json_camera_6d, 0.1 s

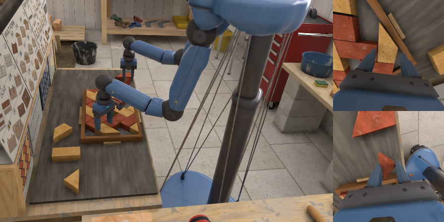R -231 -196 1902, -10 83 54, 99 2 15, 38. L -294 61 1485, -10 83 55, -60 39 -70, 66. Base. Camera 971, 10 -83 -54
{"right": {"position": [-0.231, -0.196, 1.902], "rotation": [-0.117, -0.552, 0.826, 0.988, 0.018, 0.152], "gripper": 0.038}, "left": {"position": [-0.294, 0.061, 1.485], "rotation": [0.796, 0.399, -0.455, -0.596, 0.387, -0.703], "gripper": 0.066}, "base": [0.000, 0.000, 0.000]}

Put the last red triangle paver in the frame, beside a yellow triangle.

{"right": {"position": [-0.230, -0.210, 1.884], "rotation": [-0.013, -0.547, 0.837, 0.995, 0.075, 0.064], "gripper": 0.021}, "left": {"position": [-0.321, 0.059, 1.482], "rotation": [0.662, 0.461, -0.591, -0.742, 0.294, -0.602], "gripper": 0.066}, "base": [0.000, 0.000, -0.001]}
